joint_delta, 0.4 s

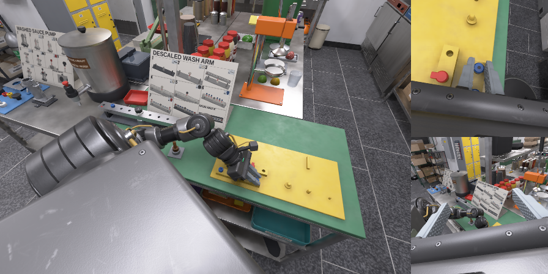R joints 111 38 -55 143 -40 -11 -47, 325 11 581, 20 97 -10, 97 -19 15, 110. L joints 14 42 -21 121 -65 -21 -122, 445 182 41, 36 -65 -66, -87 -49 1, 19. Torso joints 818. Base. Head 50 49. Camera 100 60 631, 42 50 -75, 76 -64 0

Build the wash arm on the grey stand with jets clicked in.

L510507500514491503523481 B500500500
